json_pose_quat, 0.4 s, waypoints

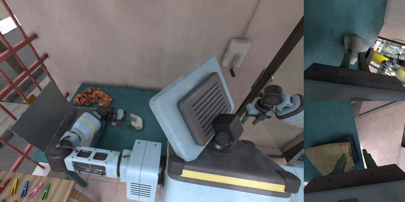R 428 -263 903, 0 0 -100, 2 -100 0, 49. L 427 389 766, 24 -80 -54, 16 -52 84, 22. Base. Camera -107 202 1569, 67 8 -74, 14 -99 2
{"right": {"position": [0.428, -0.263, 0.903], "rotation": [0.002, -1.000, -0.008, -0.002], "gripper": 0.049}, "left": {"position": [0.427, 0.389, 0.766], "rotation": [0.473, 0.869, 0.129, 0.070], "gripper": 0.022}, "base": [0.000, 0.000, 0.000]}

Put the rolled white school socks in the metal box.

{"right": {"position": [0.429, -0.264, 0.903]}, "left": {"position": [0.423, 0.403, 0.772], "rotation": [0.468, 0.872, 0.128, 0.070]}}
